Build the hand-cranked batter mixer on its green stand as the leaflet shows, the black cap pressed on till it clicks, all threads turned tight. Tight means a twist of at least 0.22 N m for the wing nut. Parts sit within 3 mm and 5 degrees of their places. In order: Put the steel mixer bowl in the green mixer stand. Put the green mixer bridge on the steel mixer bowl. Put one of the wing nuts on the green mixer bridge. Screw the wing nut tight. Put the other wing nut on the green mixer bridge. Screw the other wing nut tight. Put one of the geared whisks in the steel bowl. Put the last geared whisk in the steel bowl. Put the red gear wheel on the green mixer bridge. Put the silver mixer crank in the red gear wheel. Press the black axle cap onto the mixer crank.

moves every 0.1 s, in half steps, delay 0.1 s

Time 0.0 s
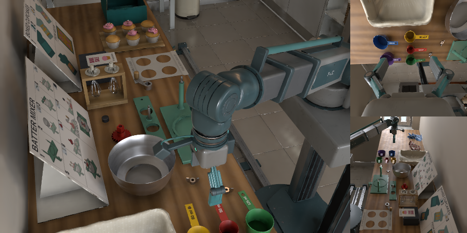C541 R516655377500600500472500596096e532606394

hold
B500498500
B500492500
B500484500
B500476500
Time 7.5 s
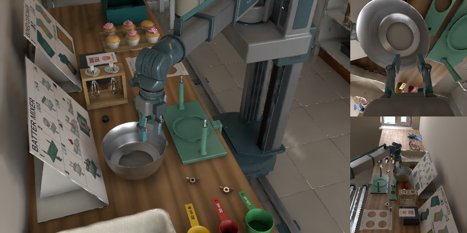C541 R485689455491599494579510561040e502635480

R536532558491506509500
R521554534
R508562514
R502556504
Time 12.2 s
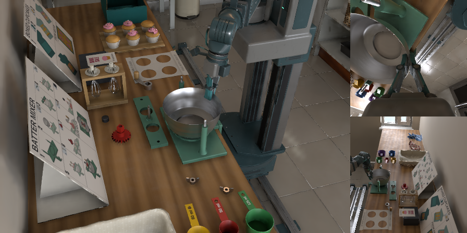C541 R531695503489599489568516571003e546641533

hold
hold
R500496500498500501500
R500496500500500500500
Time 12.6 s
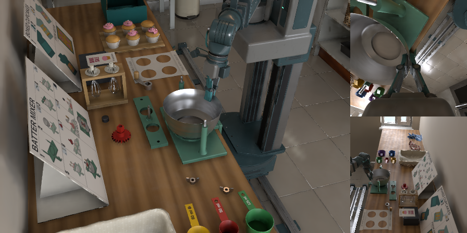C541 R531696503488599488568517571002e546642534

hold
hold
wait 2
R501492502
R502486504
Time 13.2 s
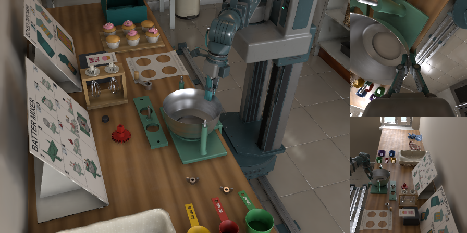C541 R531696503489599487568517571002e546642534

R502484504
R501488502501500502500
hold
hold
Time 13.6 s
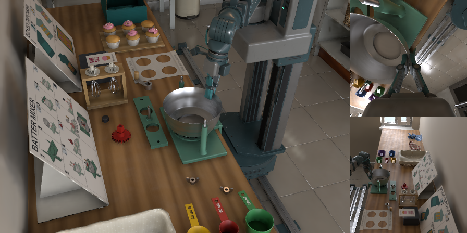C541 R531694504489599489568516571003e546640533

hold
hold
R500502500
R499504498
R499508498
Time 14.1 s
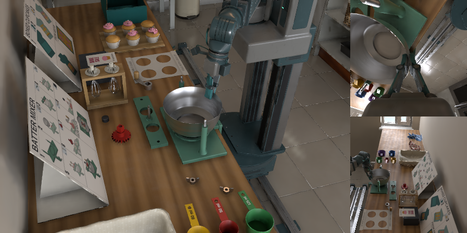C541 R531694504489599489568516571003e546640533

R500510500
R500510500
R500510500
hold
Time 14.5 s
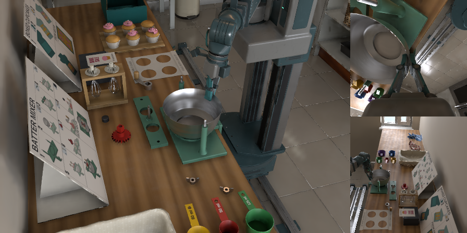C541 R531696503489599489568516571003e546642533

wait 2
R501500502
R501504502
R501506502
R500498500
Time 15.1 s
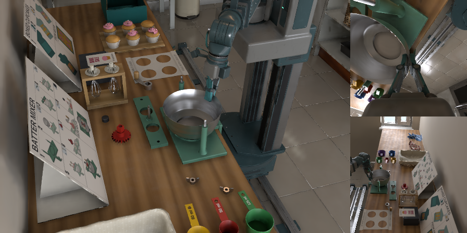C541 R531696504488599489568516571003e546643533

hold
hold
hold
hold
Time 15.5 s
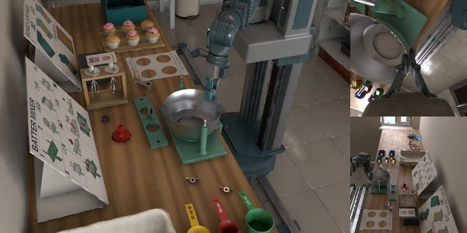C541 R531696504489599489568516571003e546642533

hold
R500500500500500500529
hold
hold
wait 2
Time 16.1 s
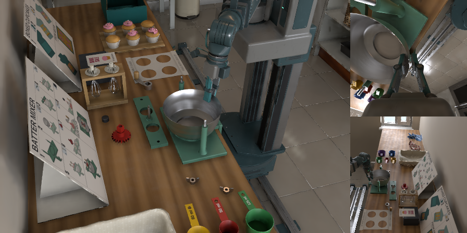C541 R531696504489599489568516571026e546642533

hold
hold
hold
R500480500
R500458500502498499500
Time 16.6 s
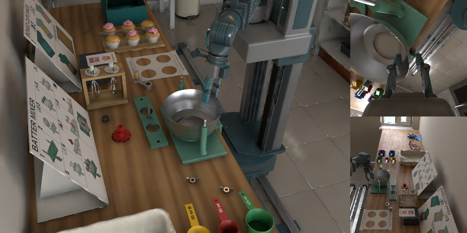C541 R531696504489599489568516571035e546642533

R500424500502496499500
R496404500503490501497
R477408499504478500500
R452426496507466501500
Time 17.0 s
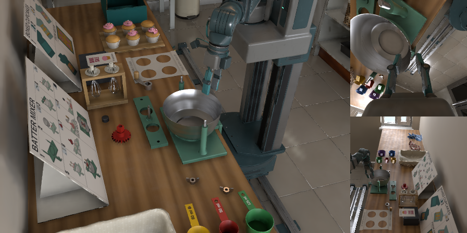C541 R530683504489599490565515574034e545632532

R428456493511456499500
R411478491511452499500
R402496491511448499500
R400508492508448498500
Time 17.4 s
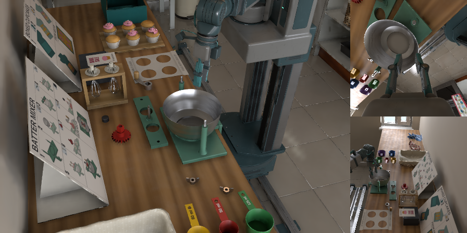C541 R520678502491599492548511587032e537627530

R399516493508448498500
R400520492508450498500
R400524492508450498500
R402528491508448498500
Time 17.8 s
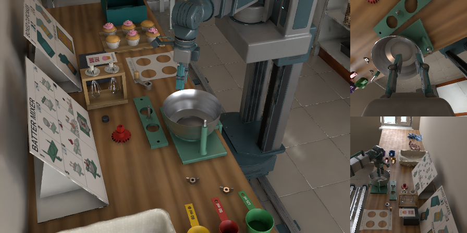C541 R503681501495600495519506598032e518629525

R403534493508448498500
R405540492507448496500
R409546492505448497500
R418554491505450497500
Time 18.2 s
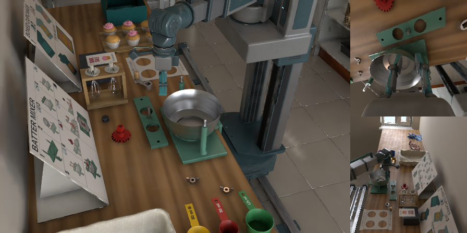C541 R488687500498600498492502600032e504633521

R436554495505458497500
R457552496504468498500
R477536499502480499500
hold
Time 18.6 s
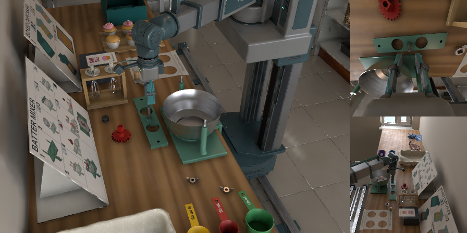C541 R480695499500600500472500596032e495640518

hold
hold
hold
R501518502
R501538502
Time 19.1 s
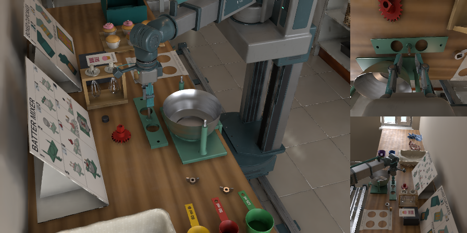C541 R479695499500600500470500595032e495640518

R501560502
R501572502
R501570502
R500560500
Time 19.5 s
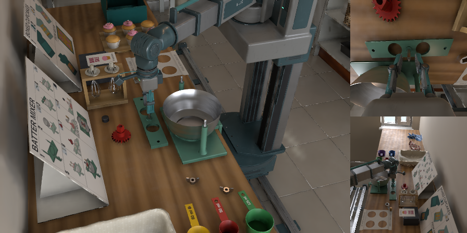C541 R479704499500600500470500596032e495647519

R500538500
R500520500
hold
R500502500500500500468
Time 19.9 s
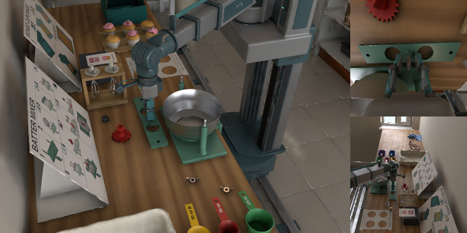C541 R479710499500600500470500596032e495653519

hold
hold
hold
hold
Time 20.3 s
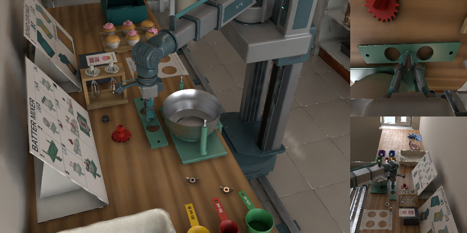C541 R479711499500600500470500596009e495653519

hold
hold
hold
R497480499
R492458498
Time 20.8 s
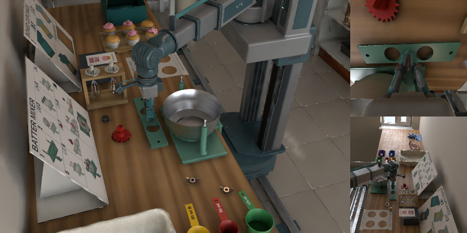C541 R479711499500600500470500596009e495653519

R481424494
R474396489
R481374481
R498362471
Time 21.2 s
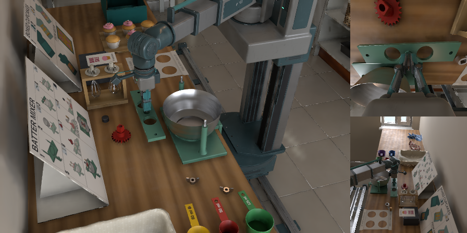C541 R477699498500600500470500595009e493646518

R520360462
R535362454500502500500
R546366450
R555368450
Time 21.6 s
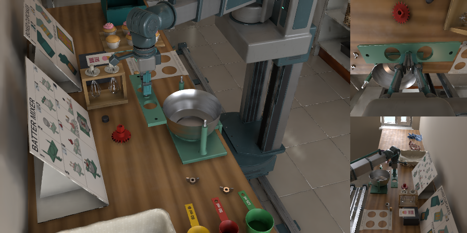C541 R480675491500600500471500596009e495623511

R564370454
R572372461
R582378472
R591382483
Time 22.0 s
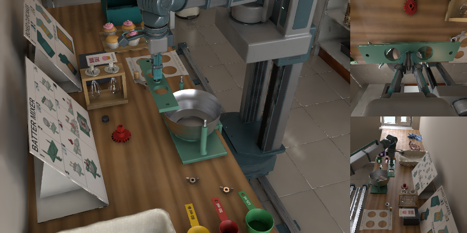C541 R489658485500600500471500596009e501610506

R596394494500502500500
R598414505
R580456510
R558504510
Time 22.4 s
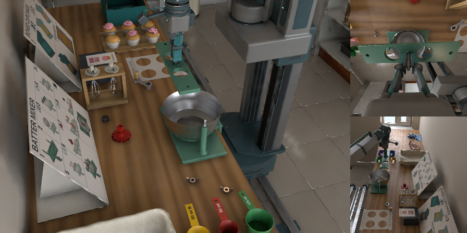C541 R504642484499600500472500596009e513596504

R531560506
R515602503
R505626502
R503632501
